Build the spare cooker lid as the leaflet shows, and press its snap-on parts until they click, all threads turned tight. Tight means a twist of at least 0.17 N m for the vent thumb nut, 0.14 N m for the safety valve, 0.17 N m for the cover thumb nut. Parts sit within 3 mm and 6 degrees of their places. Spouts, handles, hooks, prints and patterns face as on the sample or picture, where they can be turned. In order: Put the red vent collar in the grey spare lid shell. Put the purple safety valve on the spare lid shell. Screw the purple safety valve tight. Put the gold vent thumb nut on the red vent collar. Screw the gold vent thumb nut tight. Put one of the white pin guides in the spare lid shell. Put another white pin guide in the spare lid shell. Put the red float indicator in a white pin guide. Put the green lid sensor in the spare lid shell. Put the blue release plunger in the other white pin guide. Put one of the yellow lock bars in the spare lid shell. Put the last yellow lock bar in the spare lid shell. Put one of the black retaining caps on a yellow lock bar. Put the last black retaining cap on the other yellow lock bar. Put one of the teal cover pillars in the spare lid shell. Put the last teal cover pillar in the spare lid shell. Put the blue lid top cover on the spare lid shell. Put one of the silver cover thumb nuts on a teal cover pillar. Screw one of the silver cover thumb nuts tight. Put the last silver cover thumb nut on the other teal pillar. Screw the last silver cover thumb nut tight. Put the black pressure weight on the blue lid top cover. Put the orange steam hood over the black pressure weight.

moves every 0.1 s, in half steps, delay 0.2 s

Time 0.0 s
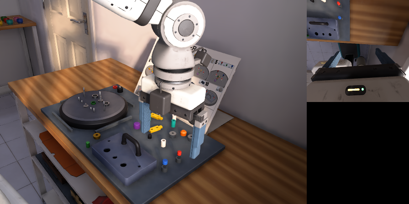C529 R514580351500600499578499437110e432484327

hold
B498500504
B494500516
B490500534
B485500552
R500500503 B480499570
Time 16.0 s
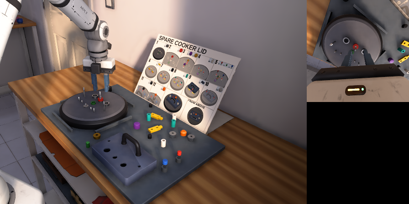C529 R458614473500600500599500490038e430504400

R589512423500438500500
R589520423500434500500
R586528425499438498500
R581532431499448498500
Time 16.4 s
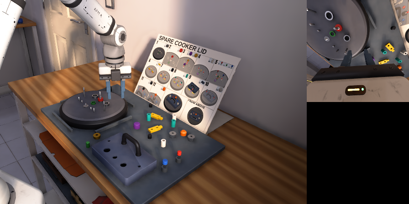C529 R477616457499600500594500533038e438502392

R563536445499464498500
R545538461500480500500
R524534479500490500500
R510524493
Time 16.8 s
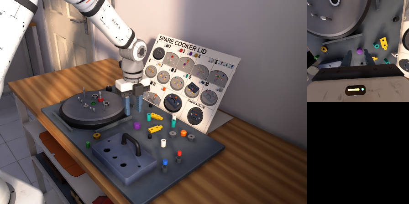C529 R491624445499600500581501558038e446504390

R502512499
hold
R499500498
hold
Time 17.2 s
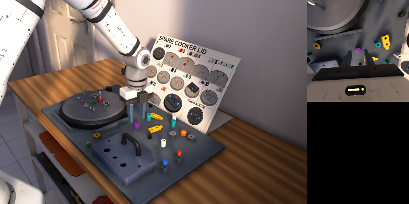C529 R492627444499600500580501560038e448505391

hold
hold
R502508499
R502516499
R502524499
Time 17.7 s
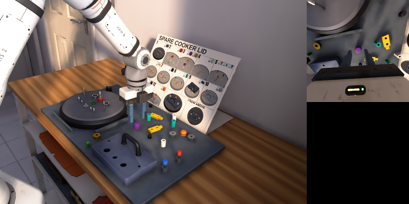C529 R492628443500600500580500560038e448505391

R500528500
R500524500
R500514500
R500506500
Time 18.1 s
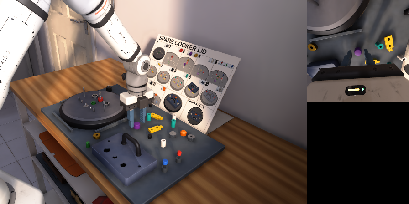C529 R492633443499600500580501560038e450508393

hold
hold
R499500498500500500462
hold
hold
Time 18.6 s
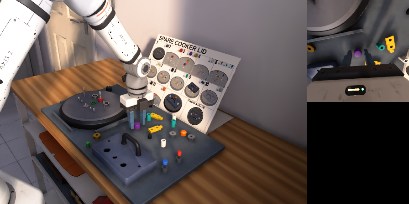C529 R492634443499600500580501560038e450508394

hold
hold
hold
hold
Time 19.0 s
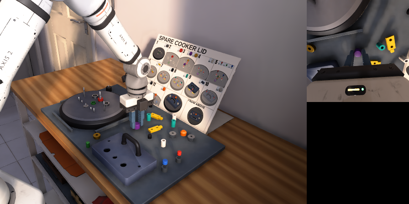C529 R492634443499600500580501560023e450508394

hold
R500486500
R498472501502498499500
R485450506502490499500
R470432513500476500500
R447430523499452498500
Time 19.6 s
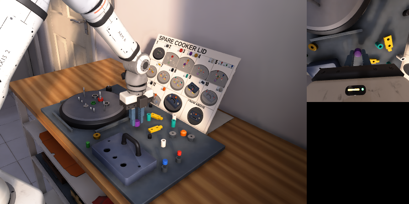C529 R491628444500600501578500562023e447505391

R428440531500430500500
R424458532498420501500
R427472530498416501500
R432482529501416502500
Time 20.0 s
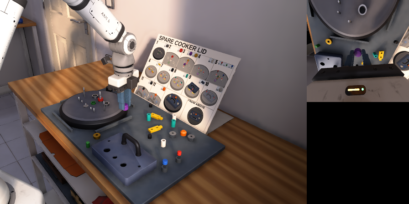C529 R477615450500600500541500591023e437499388

R433488528501416502500
R434492529500416500500
R433496531500416500500
R427502533501416502500
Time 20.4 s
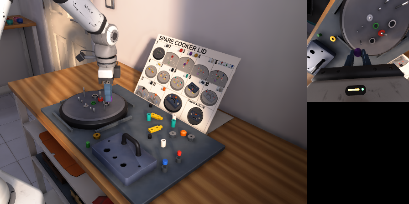C529 R462612456500600499479501598023e430497389

R424510532501418502500
R429518529500434500500
R441524525500456500500
R462524516501478502500
